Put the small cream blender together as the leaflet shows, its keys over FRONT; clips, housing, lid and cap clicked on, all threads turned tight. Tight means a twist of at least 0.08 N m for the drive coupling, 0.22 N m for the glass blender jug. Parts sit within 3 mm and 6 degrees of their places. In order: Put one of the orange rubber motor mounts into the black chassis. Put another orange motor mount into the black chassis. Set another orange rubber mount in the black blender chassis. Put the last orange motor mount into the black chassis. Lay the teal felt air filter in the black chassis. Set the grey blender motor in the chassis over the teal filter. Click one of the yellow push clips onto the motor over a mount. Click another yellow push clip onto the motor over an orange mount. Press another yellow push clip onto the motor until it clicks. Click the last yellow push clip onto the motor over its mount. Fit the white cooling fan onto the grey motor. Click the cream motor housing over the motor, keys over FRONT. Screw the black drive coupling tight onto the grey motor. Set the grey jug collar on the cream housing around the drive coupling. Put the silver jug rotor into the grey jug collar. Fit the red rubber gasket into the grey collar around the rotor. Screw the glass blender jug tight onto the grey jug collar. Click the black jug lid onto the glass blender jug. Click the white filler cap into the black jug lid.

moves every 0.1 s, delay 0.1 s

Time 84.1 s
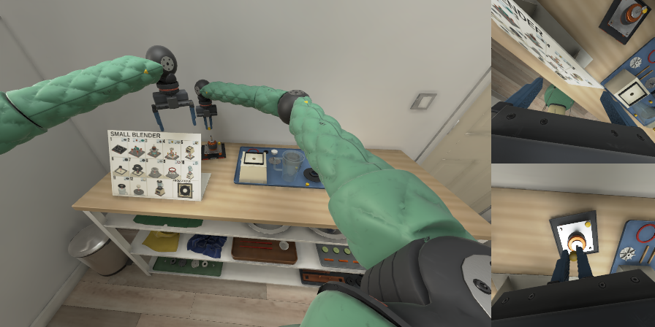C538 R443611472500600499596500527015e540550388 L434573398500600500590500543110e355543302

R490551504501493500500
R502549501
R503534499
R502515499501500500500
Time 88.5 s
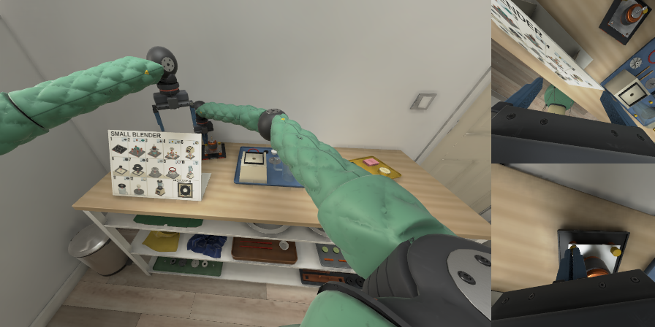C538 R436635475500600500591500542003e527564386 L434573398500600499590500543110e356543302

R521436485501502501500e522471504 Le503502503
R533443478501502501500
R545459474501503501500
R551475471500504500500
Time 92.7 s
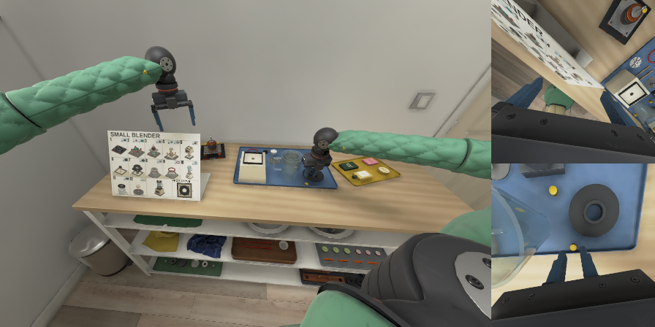C538 R576633396499599514600500508025e676558312 L433573399500600500590500543110e353543303

R498523498
R499525499
R500521499
R500515499
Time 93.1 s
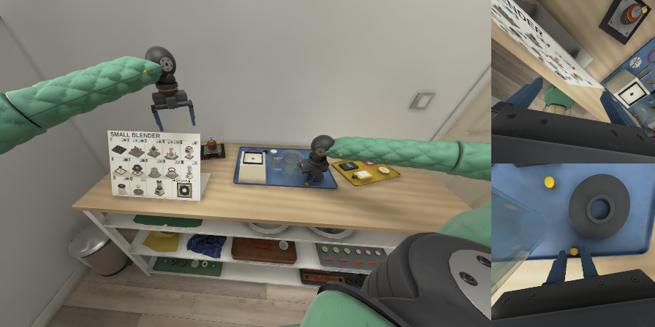C538 R575643396499599514600500508025e675558314 L433573399500600500590500543110e353543303

R500507498
hold
hold
R499498499500500500484
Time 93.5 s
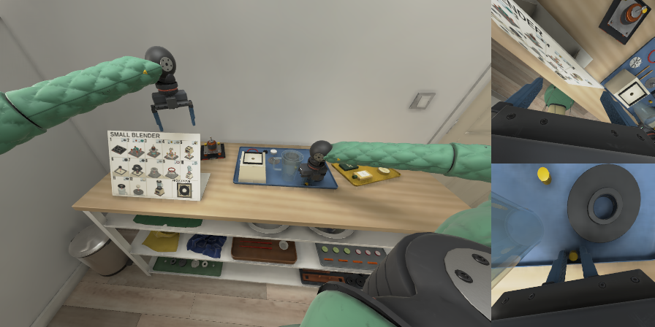C538 R575647396499599514600500508025e674559315 L433573399500600500590500543110e353543303

hold
hold
hold
hold
hold
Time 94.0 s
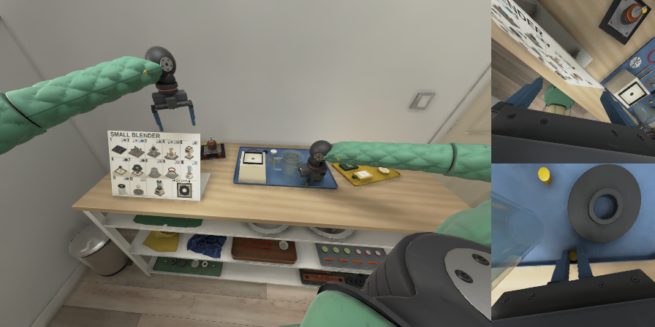C538 R575647396499599514600500508015e674559315 L433573399500600500590500543110e353543303

hold
R500498498
hold
R500498498
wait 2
R500485499
R500470499
R500453498
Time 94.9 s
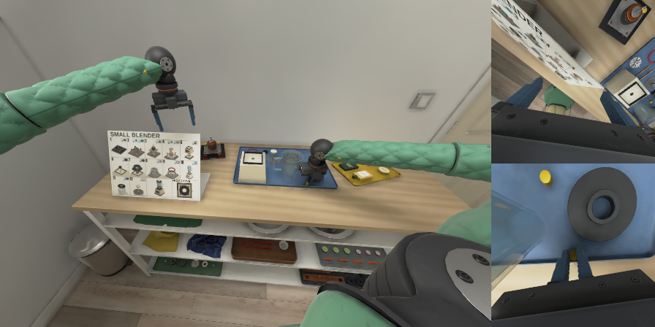C538 R575644395499599514600500508015e674558314 L433573399500600500590500543110e353543303

R499441498e501501498 Le505502506
R497433499e499502501
R493427502
R482432509500499499500
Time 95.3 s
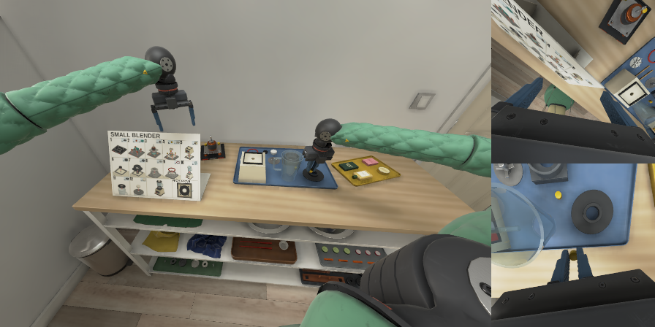C538 R575620396498599514600500508015e676558311 L433573399500600500590500543110e353543303

R468446516500497499500
R454464525500496500500
R445482529500495500500
R441494531500495500500e456485562
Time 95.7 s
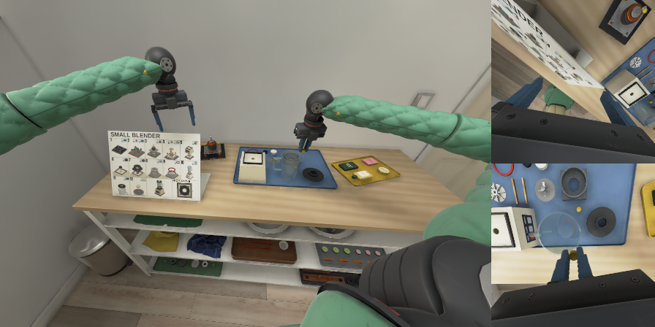C538 R560601404498599514599500512015e669555325 L433573399500600500590500543110e353544303

R440498531501495500500e452485560
R441500530501495500500
R442501530501495500500
R441500531501495501500
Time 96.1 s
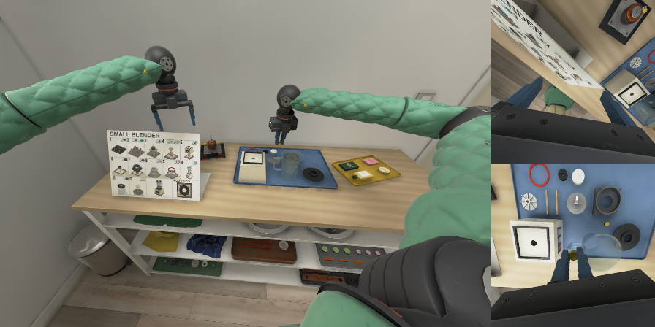C538 R535601417498599513598499520015e651548347 L433572398500600500590500543110e354543303

R440501532501495501500e442492547
R441501531500495500500
R440500532501495500500
R441501531501495500500
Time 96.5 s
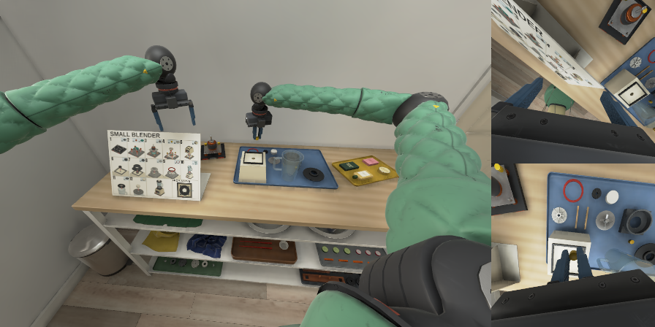C538 R510602431497599513596500527015e629545366 L433572398500600500590500543110e354543302

R441501531501495501500
R442501530501495501500e435501530
R442501531501495500500e432500527
R442500531501495500500
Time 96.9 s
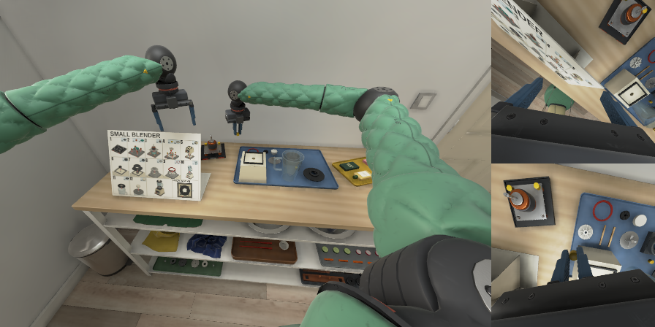C538 R485603444495599513594500534015e605544379 L434572398500600500590500543110e354543302

R442504531501495500500
R451519527501495500500
R461537521501496501500
R480552512
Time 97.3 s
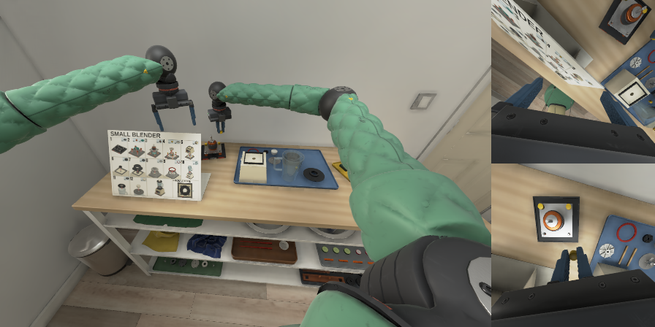C538 R463609457495599512591499541015e579545387 L434573398500600500590500543110e355543302

R494558504
R501551499e485526503
R502535498e486519502 Le504505504
R500516498
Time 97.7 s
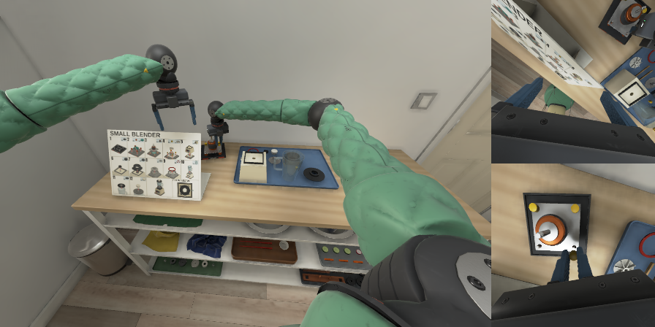C538 R459630459494599513591500541015e572555388 L434572398500600500590500543110e355542302

hold
hold
hold
hold
hold
